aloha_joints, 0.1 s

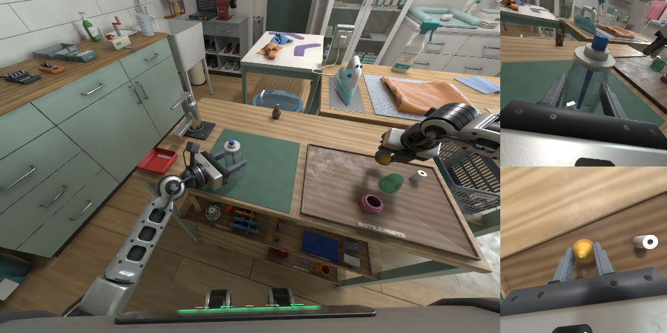R joints 70 78 -85 102 -119 62 60, 468 -447 65, 38 -18 -91, -45 -89 -1, 33. L joints 0 13 -17 109 -119 38 -46, 470 35 69, 65 -73 -20, -75 -66 0, 57. Torso joints 438. Base. Camera 116 -2 462, 63 -1 -78, -2 -100 0
[0.002, 0.235, -0.301, 1.902, -2.084, 0.663, -0.811, 0.52, 1.230, 1.362, -1.492, 1.788, -2.076, 1.084, 1.039, 0.30, 0.438, 0.000, 0.000, 0.000]

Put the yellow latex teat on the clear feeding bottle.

[0.002, 0.235, -0.302, 1.901, -2.085, 0.663, -0.811, 0.43, 1.249, 1.324, -1.464, 1.894, -2.096, 1.168, 1.084, 0.00, 0.438, 0.000, 0.000, 0.000]
